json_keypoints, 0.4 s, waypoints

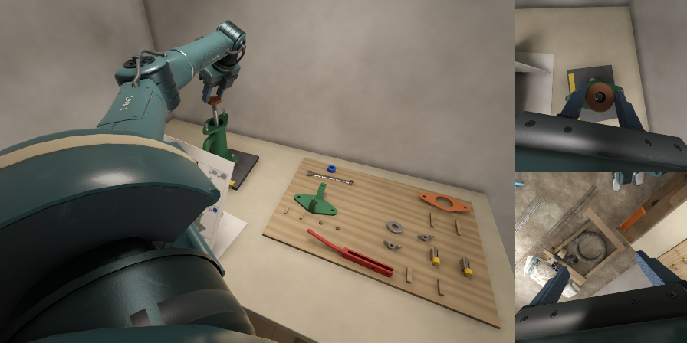R 357 -382 428, 0 0 -100, 0 100 0, 110. L 409 774 288, -9 49 -87, 98 19 0, 47. Base. Head 54 40. Camera 79 69 618, 45 62 -64, 81 -58 0
{"right": {"points": [356.9, -382.4, 547.9, 356.9, -447.4, 427.9, 356.9, -317.4, 427.9]}, "left": {"points": [420.4, 715.1, 392.4, 442.1, 780.4, 288.5, 376.2, 767.3, 288.3]}, "base": [0.0, 0.0, 0.000], "head": [0.949, 0.700]}

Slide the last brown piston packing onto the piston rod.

{"right": {"points": [356.7, -382.4, 548.2, 356.7, -447.4, 428.2, 356.7, -317.4, 428.2]}, "left": {"points": [420.9, 715.3, 380.9, 439.8, 779.9, 276.8, 378.8, 767.9, 276.8]}, "head": [0.947, 0.700]}
